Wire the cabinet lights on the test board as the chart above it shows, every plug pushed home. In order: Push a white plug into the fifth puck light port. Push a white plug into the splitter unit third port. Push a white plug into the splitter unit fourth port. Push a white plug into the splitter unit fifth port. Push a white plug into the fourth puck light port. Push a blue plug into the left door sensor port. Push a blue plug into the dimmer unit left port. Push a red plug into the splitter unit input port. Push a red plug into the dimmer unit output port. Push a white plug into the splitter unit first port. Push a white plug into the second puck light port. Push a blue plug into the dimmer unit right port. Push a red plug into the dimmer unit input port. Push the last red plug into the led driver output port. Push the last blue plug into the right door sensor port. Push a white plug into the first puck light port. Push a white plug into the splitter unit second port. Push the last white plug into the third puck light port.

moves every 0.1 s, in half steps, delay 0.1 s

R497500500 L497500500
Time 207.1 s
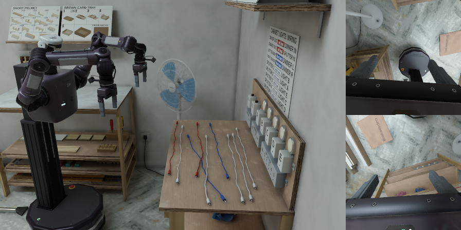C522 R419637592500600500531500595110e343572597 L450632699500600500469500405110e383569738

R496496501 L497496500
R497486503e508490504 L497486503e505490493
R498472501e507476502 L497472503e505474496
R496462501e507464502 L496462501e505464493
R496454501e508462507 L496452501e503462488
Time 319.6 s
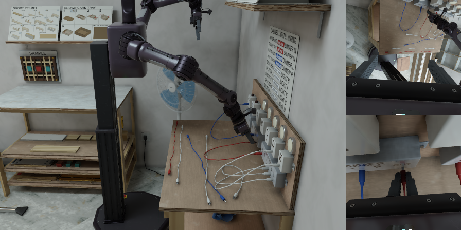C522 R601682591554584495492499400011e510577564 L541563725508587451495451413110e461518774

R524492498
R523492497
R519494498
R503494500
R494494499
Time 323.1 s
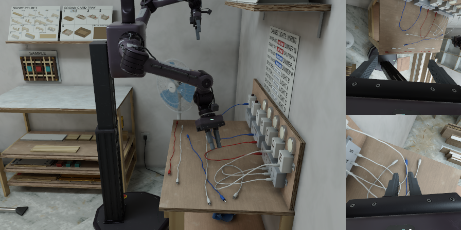C522 R538652513519584449406500465020e460562527 L541563724508587451495451413110e461518774

R459596448500536500500e552514510
R471596467500528500500e565518517
R488580482499516498500e558520518
R492564491
R495546497
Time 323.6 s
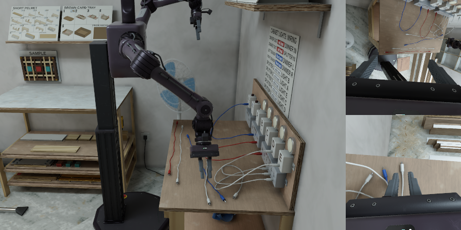C522 R529677499504584445400500493020e471566530 L541563724508587451496451413110e461518774

R496528498
R498510501
hold
hold
hold
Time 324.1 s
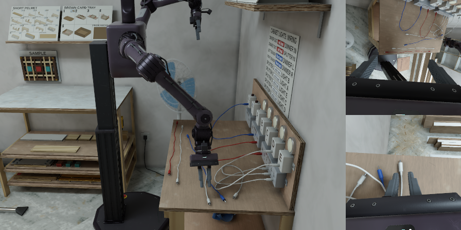C522 R528684499504584445400500493020e475569532 L541563724508587451495451413110e461518774

hold
hold
R497496503
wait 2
R498498501
hold
R500500500
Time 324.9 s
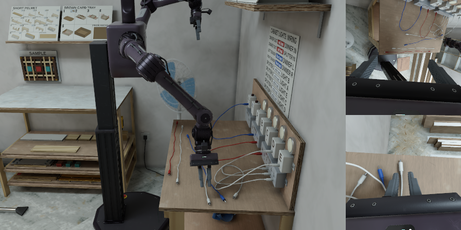C522 R528684499504584445400500493020e475569532 L541563724508587451496451413110e461518774

R505508496
R510520490
R506530482
R502534478
R501532479
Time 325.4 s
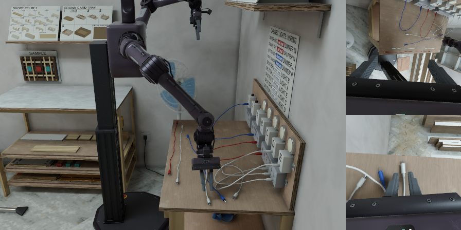C522 R530688496504584445400500493020e479572534 L541563724508587451496451413110e461518774

R499526483
R497520487
R498514491
hold
R499500498
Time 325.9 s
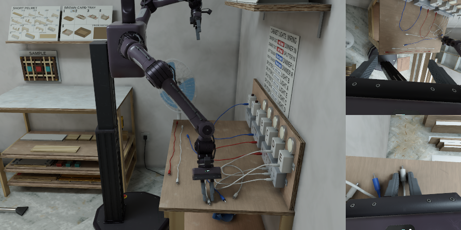C522 R531696491504584445400500493020e482577537 L541563724508587451495451413110e461518774

hold
hold
R499500498500500500481
hold
hold
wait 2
